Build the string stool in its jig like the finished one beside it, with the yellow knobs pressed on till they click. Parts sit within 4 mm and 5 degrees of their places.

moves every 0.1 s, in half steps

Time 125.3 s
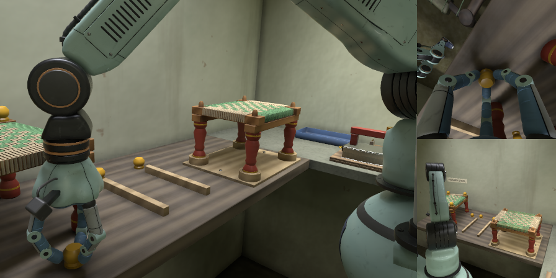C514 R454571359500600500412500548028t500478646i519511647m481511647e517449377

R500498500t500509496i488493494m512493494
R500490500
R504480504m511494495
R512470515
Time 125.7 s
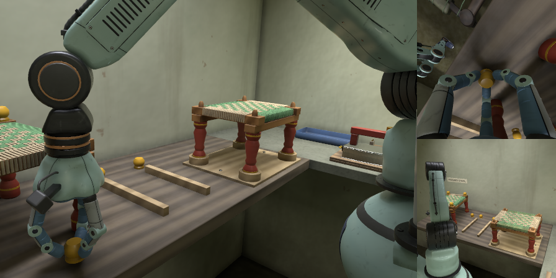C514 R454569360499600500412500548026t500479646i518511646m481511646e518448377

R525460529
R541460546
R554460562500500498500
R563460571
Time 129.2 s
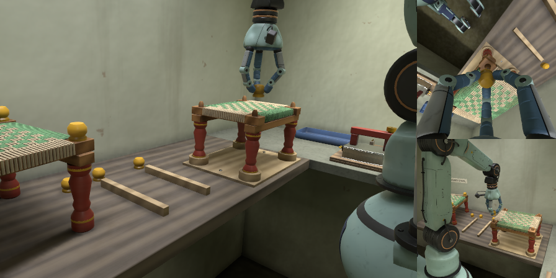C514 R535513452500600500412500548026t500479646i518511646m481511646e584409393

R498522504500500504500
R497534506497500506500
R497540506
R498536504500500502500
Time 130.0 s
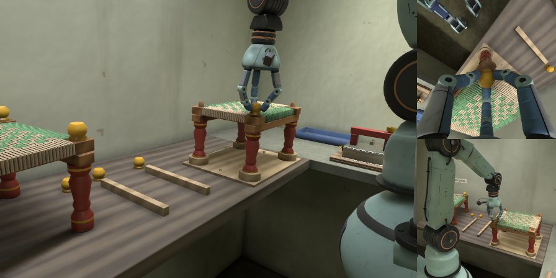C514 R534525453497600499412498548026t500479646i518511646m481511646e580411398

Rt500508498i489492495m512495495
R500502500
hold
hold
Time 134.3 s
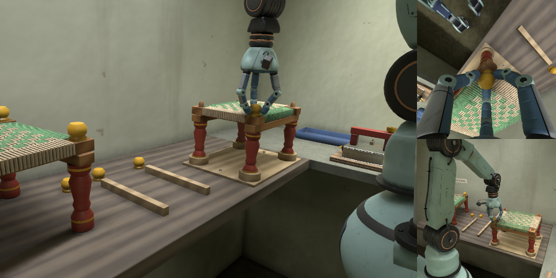C514 R534526453500600500412500548028t500479646i520511647m481511646e578411399

Rt500513494i483491491m516491492
R500500500t500510496i486492493m513493494
Rt500510496i486492493m513493494
R500498500
R500494500
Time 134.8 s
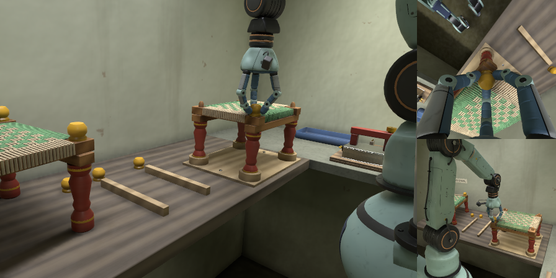C514 R534527453500600500412500548025t500480646i518510646m482510645e578411399

R500490500
R500490500
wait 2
Rt500512495i484491492m516491492
Rt500509496i487493494m513493494
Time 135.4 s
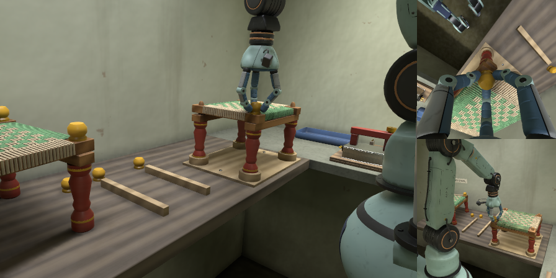C514 R534525453500600500412500548025t500480646i518510646m482510646e579411399

R500502500t500503499i496497498m504498498
R500504500t500499500i501501500m499501500
Rt500497500i503502500m497502500
R500494500t500495500i504502500m496502500
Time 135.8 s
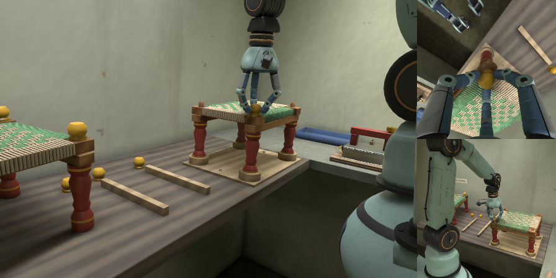C514 R534526453500600500412500548030t500478646i520511646m480512646e579411399

R500484500t500491500i507504500m492504500
R498478500m494503500
R490472497
R478468498
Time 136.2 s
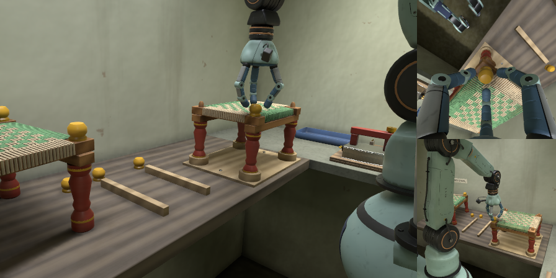C514 R533522453500600500412500548045t500469646i526515646m473515646e580411397

R458478496m500501500
R438496496
R420518496
R408530495
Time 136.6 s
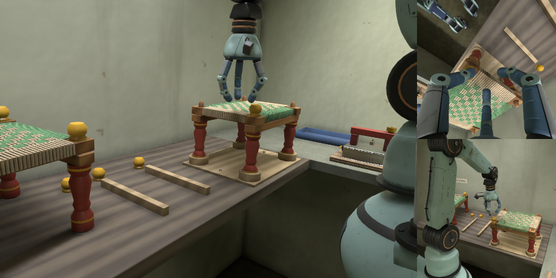C514 R523519452500600500412500548046t500469646i527515646m473516646e575412401

R402534492
R402534492
R404536492
R400536492
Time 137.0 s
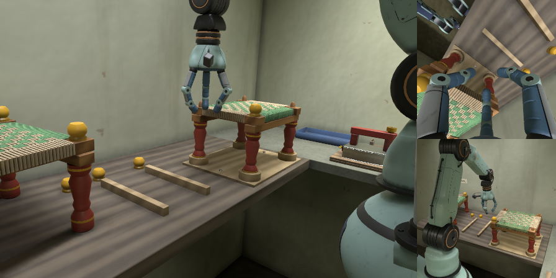C514 R499528450501600500412501548046t500469646i527515646m473516646e560419409

R402534492
R400536492
R402536494
R402536494
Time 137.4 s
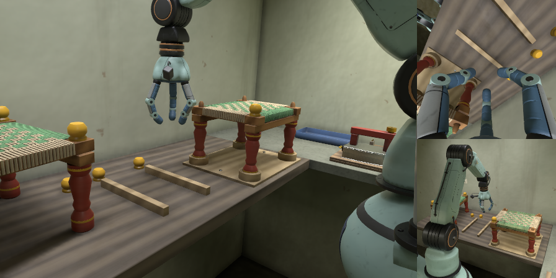C514 R478536448501600500412501548046t500469646i527515646m473516646e544429413

R402534494
R404534492
R404534492
R404536492
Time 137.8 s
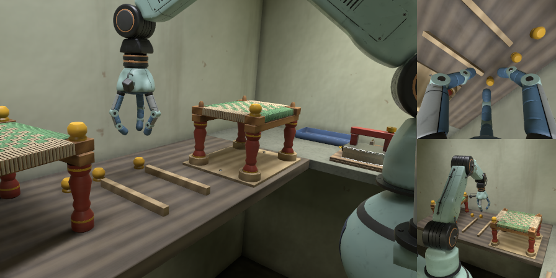C514 R459542446501600500412501548046t500469646i527515646m473516646e529444415

R410534493
R420530496
R440520496
R458514498
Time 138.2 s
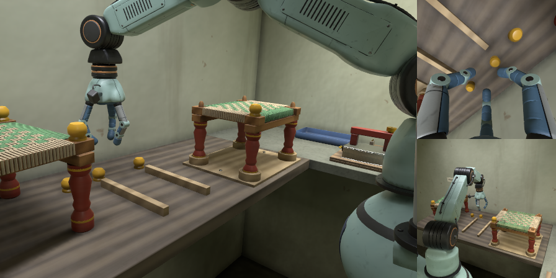C514 R440549444501600500412501548046t500469646i527515646m473516646e517461416

R476508500
R486506499
R490502499
R494502499
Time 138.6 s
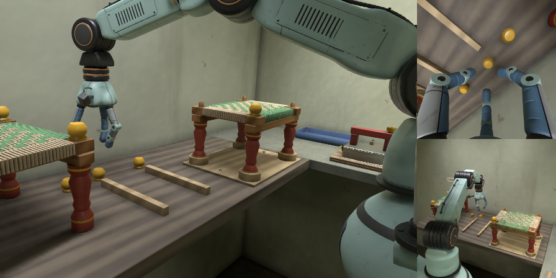C514 R436551444500600500412500548046t500469646i527515646m473516646e515465415

hold
hold
hold
hold
R500508500
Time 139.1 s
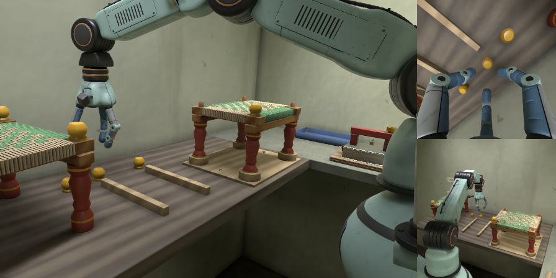C514 R435551444500600500412500548046t500469646i527515646m473516646e515466415

R500520500
R498538500
R498550500
R498550500
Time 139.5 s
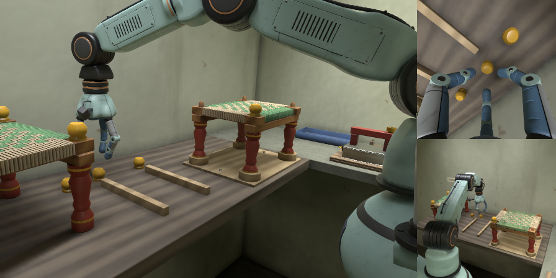C514 R435560444500600500412500548046t500469646i527515646m473516646e513469416

R498544500
R498540498
R500540498t500505500i495498500m504497500
R500534500t500511500i490495500m509494500
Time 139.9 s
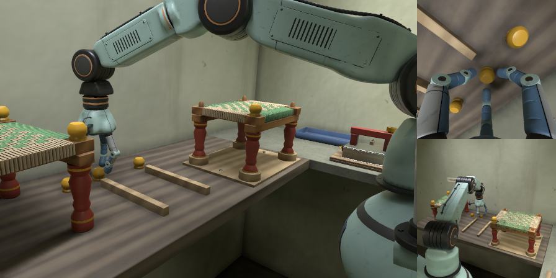C514 R435568443500600500412500548042t500472646i525515646m475515646e512474416

R500524502t500511500i490494500
R500512500t500501500i498498500m502499500
Rt500504498i494496497m506497498
Rt500507497i490495495m509495496
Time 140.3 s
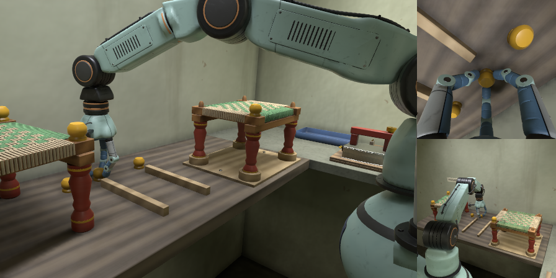C514 R435571444500600500412500548028t500478646i519511646m481511646e511476416

Rt500508497i490494495m510494496
R500498500
R500490500
R502478502i491495496
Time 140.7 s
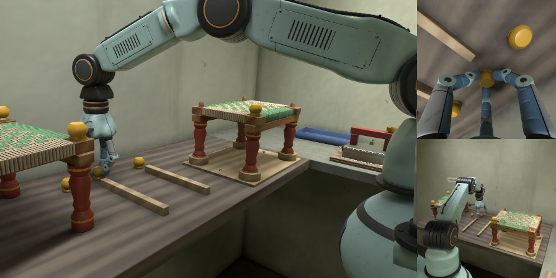C514 R435570444500600500412500548027t500479646i518510645m481511646e511475416

R507462509
R516450518
R533444536
R551450555
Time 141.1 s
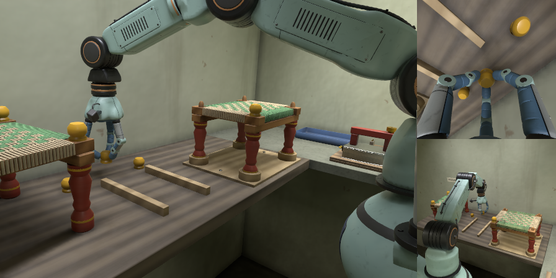C514 R440559449500600500412500548027t500479646i518510645m481510646e515467418

R562458567
R565462571
R567464573
R567464573
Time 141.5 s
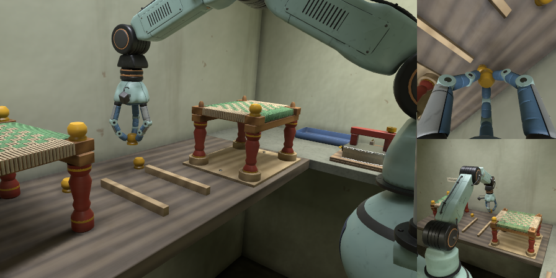C514 R454550465499600500412500548027t500479646i518510645m481510646e524457424

R567464573
R567464573
R567464573
R567464575m510496496
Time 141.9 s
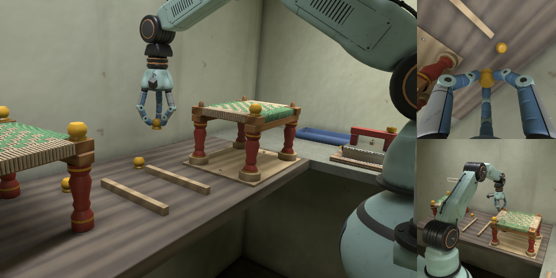C514 R466544479499600500412500548027t500479646i518510645m481510646e533451431

R567466573
R567466571
R569464569
R573464568
